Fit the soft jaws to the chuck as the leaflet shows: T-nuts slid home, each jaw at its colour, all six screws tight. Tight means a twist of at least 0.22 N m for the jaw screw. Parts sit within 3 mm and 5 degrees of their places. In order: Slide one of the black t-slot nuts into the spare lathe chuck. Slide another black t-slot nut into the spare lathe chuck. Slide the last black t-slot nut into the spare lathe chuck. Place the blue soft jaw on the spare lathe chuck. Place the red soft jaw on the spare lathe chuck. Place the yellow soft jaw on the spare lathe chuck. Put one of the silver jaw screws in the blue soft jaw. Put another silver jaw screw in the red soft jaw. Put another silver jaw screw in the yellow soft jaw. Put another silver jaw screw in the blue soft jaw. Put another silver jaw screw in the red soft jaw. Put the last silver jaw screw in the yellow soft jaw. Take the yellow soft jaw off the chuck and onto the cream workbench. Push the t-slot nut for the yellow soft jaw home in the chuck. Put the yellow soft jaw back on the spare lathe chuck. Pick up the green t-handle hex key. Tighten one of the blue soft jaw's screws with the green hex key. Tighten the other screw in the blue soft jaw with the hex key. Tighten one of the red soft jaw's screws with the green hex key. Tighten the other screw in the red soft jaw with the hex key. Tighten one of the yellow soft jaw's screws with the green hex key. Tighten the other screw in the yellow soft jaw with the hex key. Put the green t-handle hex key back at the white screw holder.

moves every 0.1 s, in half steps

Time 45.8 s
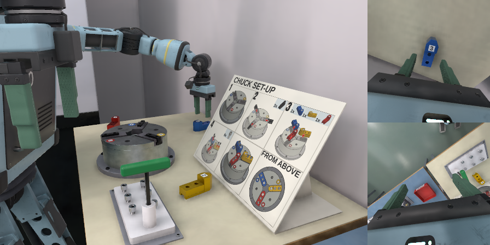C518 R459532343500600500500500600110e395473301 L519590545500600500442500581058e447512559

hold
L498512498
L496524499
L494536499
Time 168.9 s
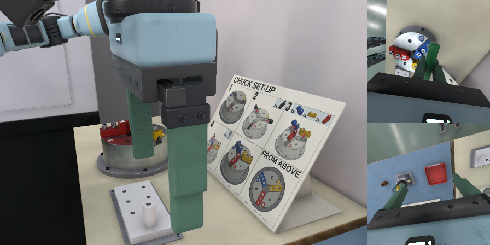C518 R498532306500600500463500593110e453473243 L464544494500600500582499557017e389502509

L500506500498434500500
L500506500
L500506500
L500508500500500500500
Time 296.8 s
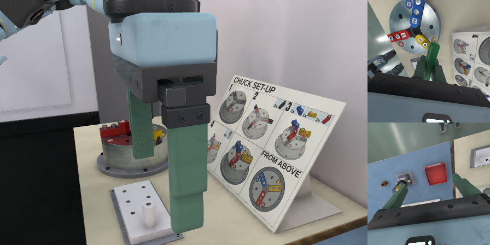C518 R498532306500600500463500593110e453473244 L476540462500600500600500491017e407471494

L486508500
L476514502
L482514501
L492510501
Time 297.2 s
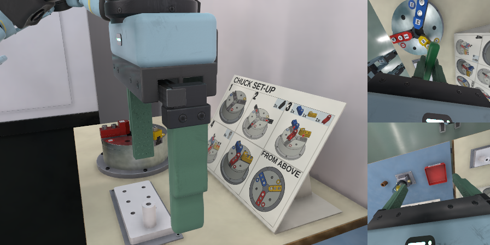C518 R497532306500600500463500593110e453473244 L473542462501600500600499491017e405472496

L500508500
L502506500
L500508500
L500508500
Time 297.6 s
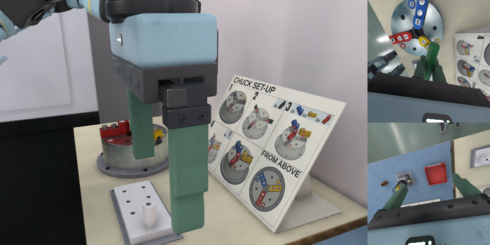C518 R498532306500600500463500593110e453473244 L473544462500600500600500491017e405473496

hold
hold
hold
L500500500502546500500
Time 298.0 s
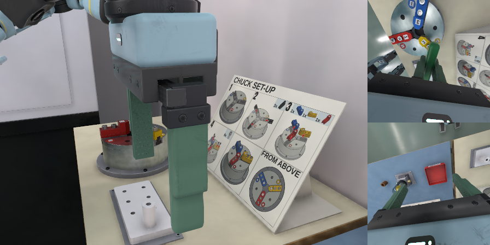C518 R498532306500600500463500593110e453473244 L473544462500600500599500486017e405473496

L500500500502594500500
L500500502502610500500e501514506
L500500502500610500500
L500500502502610500500
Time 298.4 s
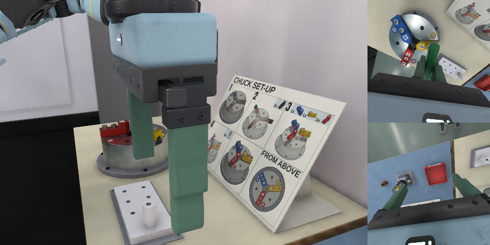C518 R498532306500600500463500593110e453473244 L473545462500600500556500417017e405477498

L500500500502612500500e501512504
L500500500502612500500
L498500500502610500500
L498500500502610500500e501512504
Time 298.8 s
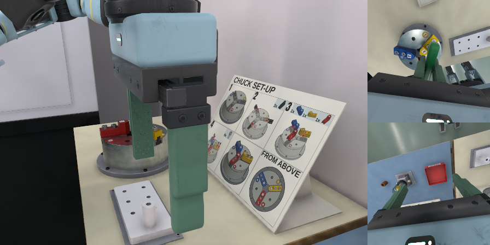C518 R498532306500600500463500593110e453473244 L473545462500600500475500403017e406480499

L498500500502612500500
L500500500502612500500
L500500500502610500500e501508504
L498500500502610500500
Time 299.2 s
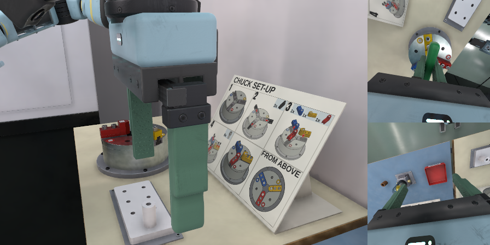C518 R498532306500600500463500593110e453473244 L473545462500600500410500456017e406483500

L498500500502612500500
L498500500502612500500e500508502
L500500502502612500500
L500500502502610502500
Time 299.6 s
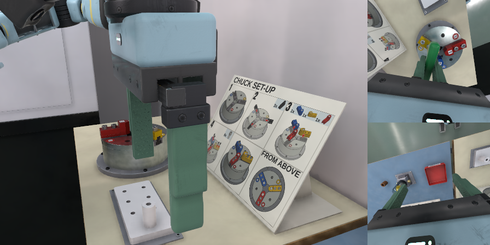C518 R498532306500600500463500593110e453473244 L473545462500600500408500539017e406485500

L500500502502610502500e500508502
L498500500502612500500
L498500500502612500500
L498500502502610500500e500506502
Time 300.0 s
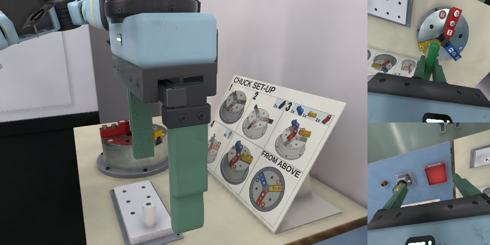C518 R498532306500600500463500593110e453473244 L473545462501600500469500595017e406488501

L498498502502602502500
L500490500502564502500
L500482500500514502500
L498486500500454500500
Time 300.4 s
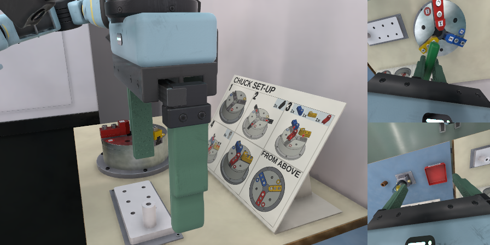C518 R498532306500600500463500593110e453473243 L473542462500600500499500600017e406488501

L500496500500408500500e497484496
L500498500498388500500
L500498500498386500500
L500502500498386500500
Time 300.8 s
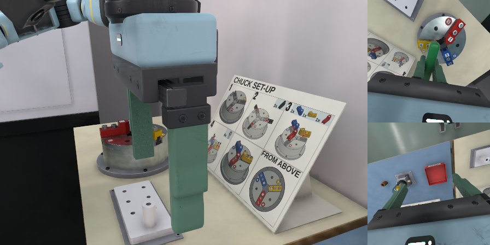C518 R498532306500600500463500593110e453473244 L472542462500600500425500566017e405486501

L500498500500384500500e499486496
L500498498500384500500
L502500498498386500500
L502500498498386500500e499486496
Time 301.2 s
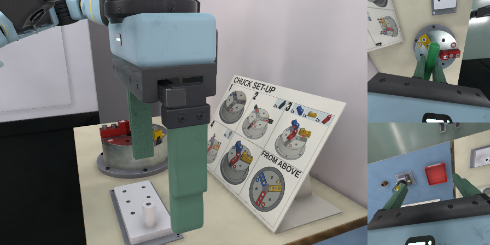C518 R498532306500600500463500593110e453473244 L473542462500600500401500484017e405484500

L500498500500384500500
L500498500500384500500
L500500500498384500500e499484494
L502500500498384500500
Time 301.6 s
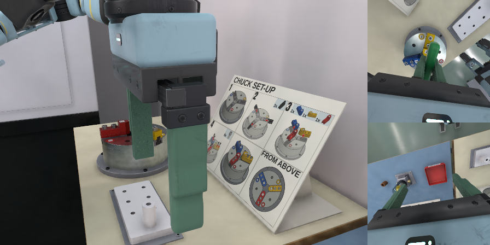C518 R498532306500600500463500593110e453473244 L473542462500600500450500413017e405480499

L502498500500384500500
L500500500500386500500
L500498500500386500500e499482494
L500500500498384500500
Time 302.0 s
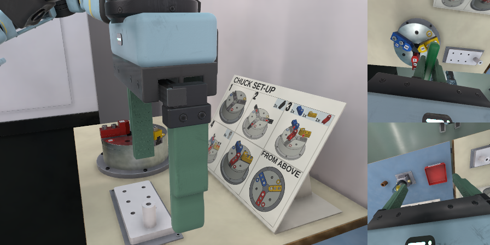C518 R498532306500600500463500593110e453473244 L473542462500600500536500407017e405477498

L500500500498384500500e501482492
L502498502498384500500
L500498502500384500500
L500502502500384502500e500480490
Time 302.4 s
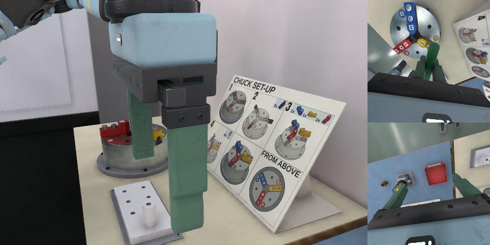C518 R498532306500600500463500593110e453473244 L473542462500600500595500469017e405474496

L500500500498386500500
L500500500498386500500
L498506500498392502500e500480490
L500504500500434500500
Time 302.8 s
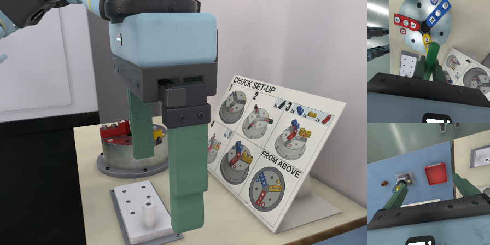C518 R498532306500600500463500593110e453473244 L473543462500600500588500548017e405469494

L500504500500478500500
L500506500
L500510500
L500506500500500500500
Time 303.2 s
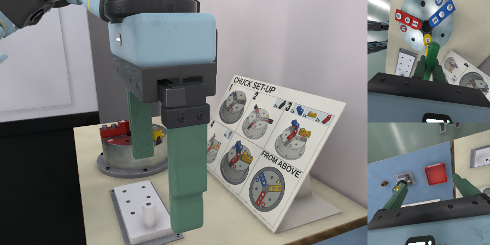C518 R498532306500600500463500593110e453473244 L473545462500600500586500551017e405469494

hold
hold
L500500500502548498500
L500500500502598498500
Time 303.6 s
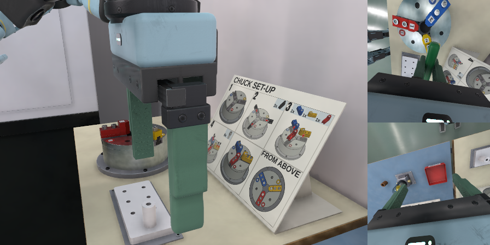C518 R498532306500600500463500593110e453473244 L473545462500600500596500527017e405470494

L500500500502614500500
L500500502502614500500e501518508
L500500502502614500500
L500500500502614500500
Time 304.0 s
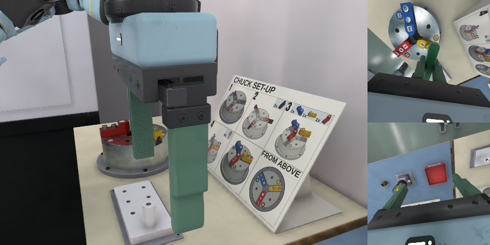C518 R498532306500600500463500593110e453473244 L473545462500600500583500444017e405475497

L500500500502616500500e501514506
L500500502502616500500
L500500500502614500500
L500500500502614500500e501512504
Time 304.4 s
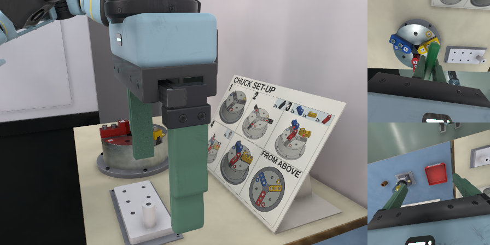C518 R498532306500600500463500593110e453473244 L473545462500600500509500400017e405479498

L500500500502616500500
L500500500502616500500
L498500500502614500500e501510504
L498500500502614500500
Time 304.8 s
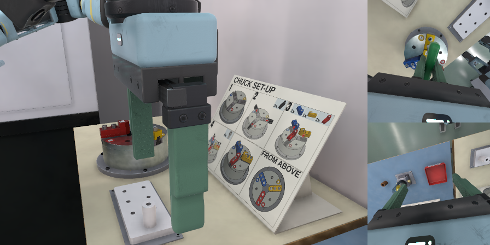C518 R498532306500600500463500593110e453473244 L473545462500600500429500430017e406481499

L498500500502614500500
L498500500502614500500e500510502
L500500502502616500500
L500500500502616500500
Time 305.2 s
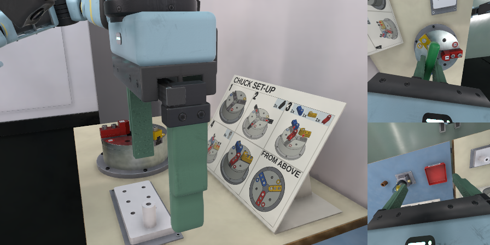C518 R498532306500600500463500593110e453473244 L473545462500600500401500511017e405484500

L500500500502614500500e502508502
L498500500502614500500
L498500502502616500500
L498500502502616500500e502508502
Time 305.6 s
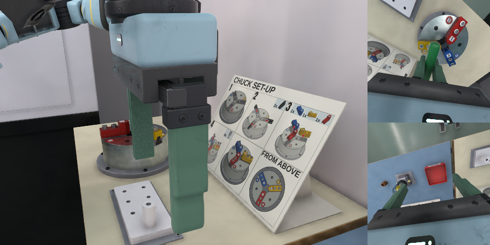C518 R498532306500600500463500593110e453473244 L473545462501600500445500584017e405487501

L500500502502614500500
L500498500502606500500
L500490500502566502500
L500482500502514502500
